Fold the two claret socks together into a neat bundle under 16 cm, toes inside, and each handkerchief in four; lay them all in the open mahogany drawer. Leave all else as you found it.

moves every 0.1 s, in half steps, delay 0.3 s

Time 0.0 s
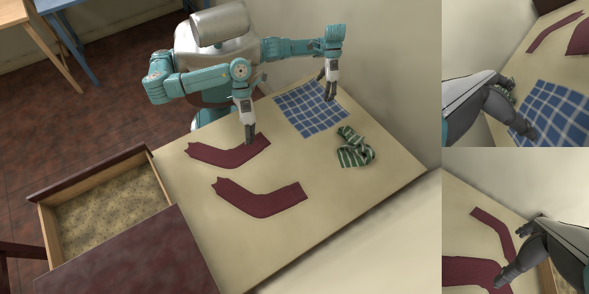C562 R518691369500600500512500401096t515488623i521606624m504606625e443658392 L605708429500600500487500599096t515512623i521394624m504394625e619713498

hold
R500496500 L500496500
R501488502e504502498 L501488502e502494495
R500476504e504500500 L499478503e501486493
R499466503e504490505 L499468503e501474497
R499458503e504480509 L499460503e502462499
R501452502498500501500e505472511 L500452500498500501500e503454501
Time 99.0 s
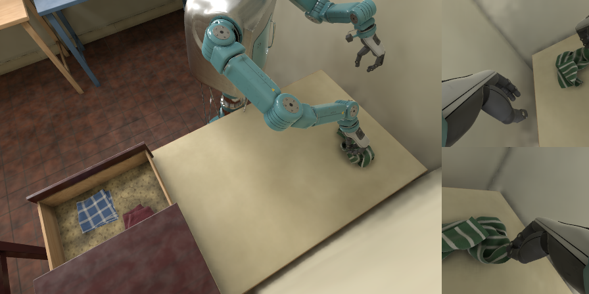C562 R627721368502600498573498432000t514539624i523544624m504551625e543652359 L645693445498600493413502549033t515477625i521430626m504430625e607680523

R481412553486516493500e522460512 L474508543466484512500
R481414553486516493500e528464521 L474510541466484512500
R481414555486516493500e530466527 L474510541468486511500
R480414556485516491500e535464533 L474510541468486511500
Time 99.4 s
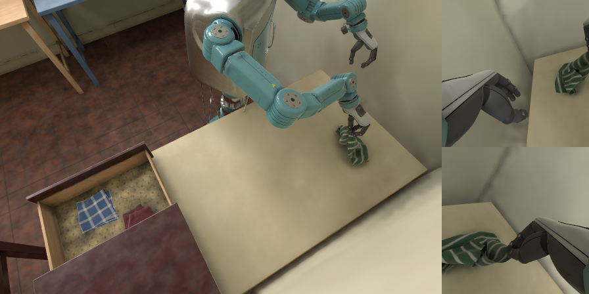C562 R623705378507599490566488426000t514539624i523544623m504551625e545644359 L641694452493596473409505541033t515477625i521430626m504430625e598688536

R481412555487516490500e537458539 L474510541468486511500
R481414555488516492500e538438545 L474510541466486512500
R481414555486516493500e534412553 L474510541466484512500
R481414555486516493500e532408563 L475512540468484511500
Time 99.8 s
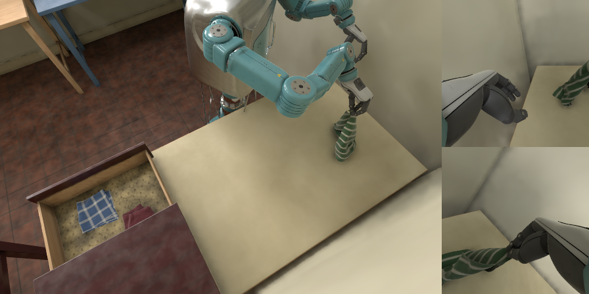C562 R619686389512597479556475421000t514539624i523544623m504551625e552637365 L635695460489585449404506529033t515477625i521430626m504430625e585694549

R480416551486516493500e521400567 L475512538468486511500
R482426546488514492500e510396572 L475512534470488510500
R488440535491512493500e501414560 L483506526479490506500
R493464525494508496500e500452541 L487506516487494505500
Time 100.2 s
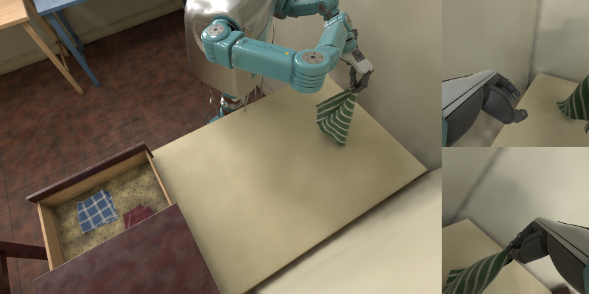C562 R615668400515593468545465418000t514539624i523544623m504551625e558618378 L629697468490569429402503517033t515477625i521430626m504430625e567698559

R497482510e498474520 L496502506493498503500
Re499490507
R500500500
hold
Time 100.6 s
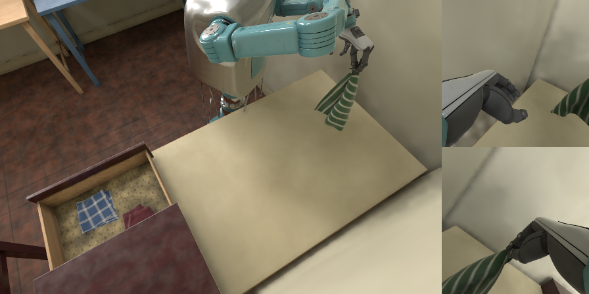C562 R613656407517590461537457417000t514539624i523544623m504551625e558605387 L626698473491558419401500511033t515477625i521430626m504430625e557698562

hold
hold
hold
B499499498
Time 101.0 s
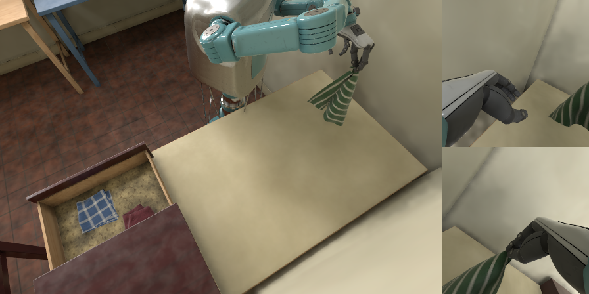C562 R613656407517590461537457417000t514539624i523544623m504551625e558604387 L626698473491557418401500511033t515477625i521430626m504430625e557698562

B497497490
B494494477
L497500499 B491492464
B488489453
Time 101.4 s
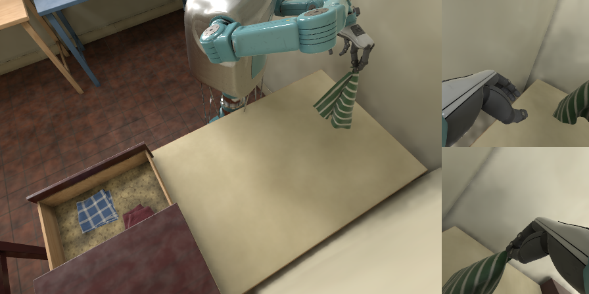C562 R613656406517591461536457417000t514539624i523544623m504551625e557604386 L626698472491557419401500511033t515477625i521430626m504430625e558698562

B485486443
B483484435
B482484429
B481483427
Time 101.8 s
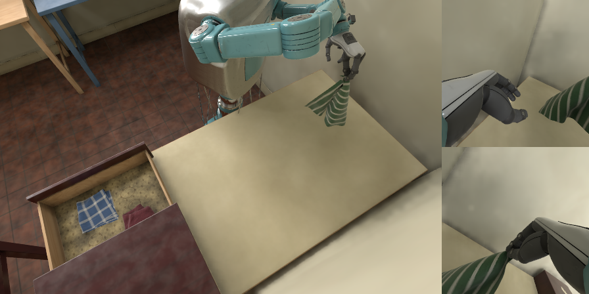C562 R595656390511591459524458413000t514539624i523544623m504551625e537604379 L617698453479557421403500526033t515477625i521430626m504430625e563698552

B480483427
B481484429
B482485433
B484486440
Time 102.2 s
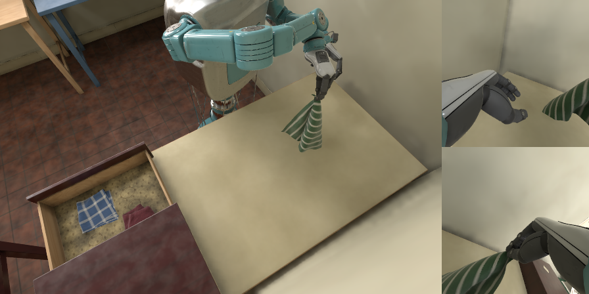C562 R567656372503591458507458410000t514539624i523544623m504551625e505604372 L602698430464557426410500544033t515477625i521430626m504430625e568698536

B487488449
B490490460
B493493472
B497497485
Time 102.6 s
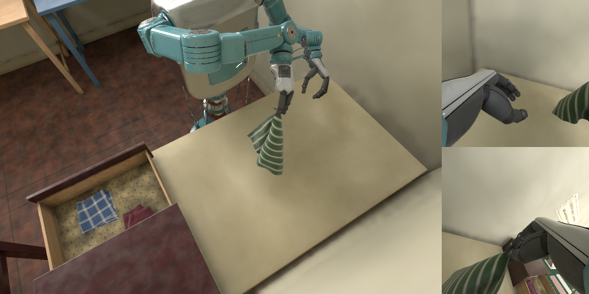C562 R536656361494591458489458410000t514540624i523544623m504550625e477604373 L581698411450557435421500561033t515477625i521430626m504430625e569698522

hold
hold
hold
hold
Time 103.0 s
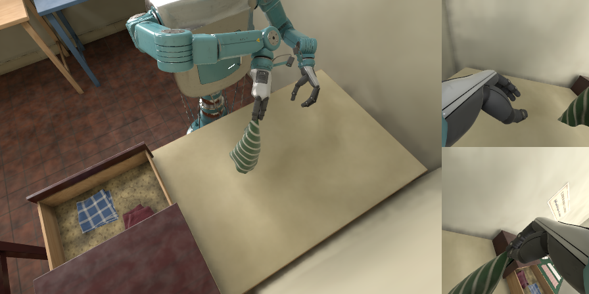C562 R524656358491591458482458411000t514540624i523544623m504550625e469604374 L573698404446557439425500566033t515477625i521430626m504430625e569698517

hold
hold
hold
hold
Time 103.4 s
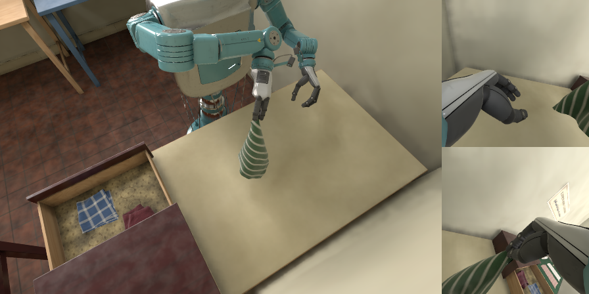C562 R525656358491591458482458411000t514540624i523544623m504550625e469604374 L573698404446557439425500566033t515477625i521430626m504430625e569698518

hold
hold
hold
hold
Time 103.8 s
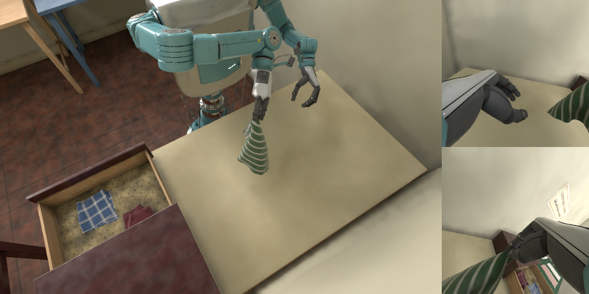C562 R525656358491591458482458411000t514540624i523544623m504550625e469604374 L573698404446557439425500566033t515477625i521430626m504430625e569698518

hold
hold
hold
hold
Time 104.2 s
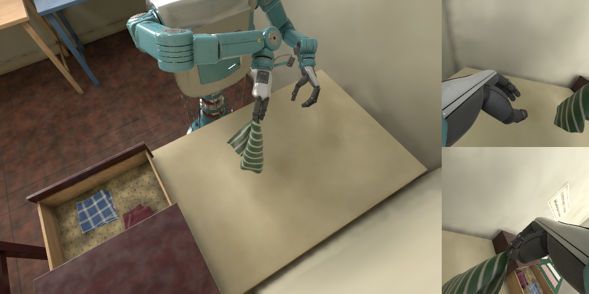C562 R525656358491591458482458411000t514540624i523544623m504550625e469604374 L573698404446557439425500566033t515477625i521430626m504430625e569698518

hold
hold
hold
hold
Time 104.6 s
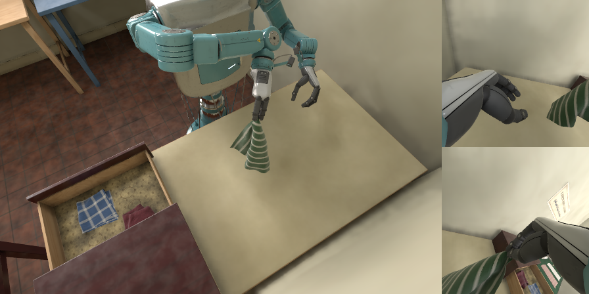C562 R525656358491591458482458411000t514540624i523544623m504550625e469604374 L573698404446557439425500566033t515477625i521430626m504430625e569698518

hold
hold
hold
hold
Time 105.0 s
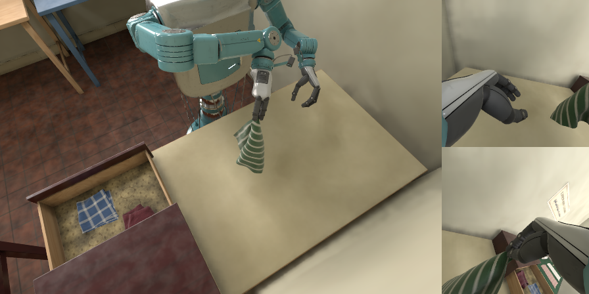C562 R525656358491591458482458411000t514540624i523544623m504550625e469604374 L573698404446557439425500566033t515477625i521430626m504430625e569698518

hold
hold
hold
hold
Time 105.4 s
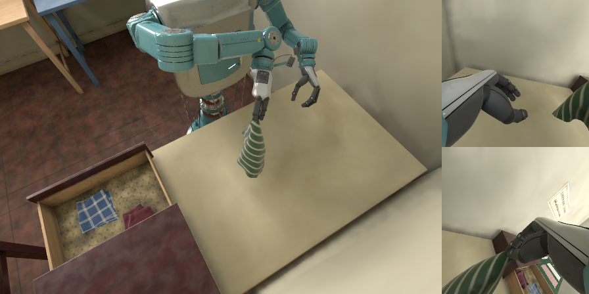C562 R525656358491591458482458411000t514540624i523544623m504550625e469604374 L573698404446557439425500566033t515477625i521430626m504430625e569698518

hold
hold
hold
hold
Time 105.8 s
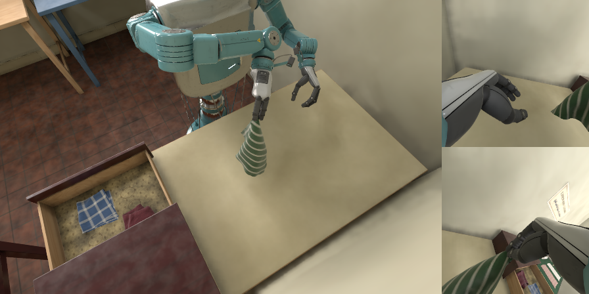C562 R525656358491591458482458411000t514540624i523544623m504550625e469604374 L573698404446557439425500566033t515477625i521430626m504430625e569698518

hold
hold
hold
hold
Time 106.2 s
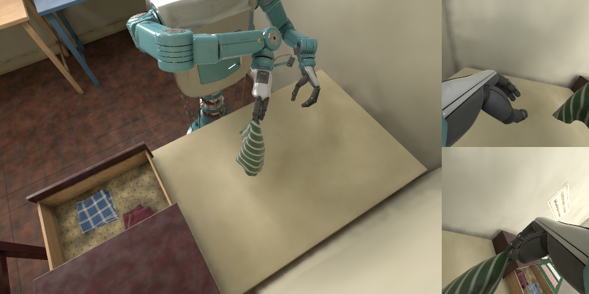C562 R525656358491591458482458411000t514540624i523544623m504550625e469604374 L573698404446557439425500566033t515477625i521430626m504430625e569698518

hold
hold
hold
hold
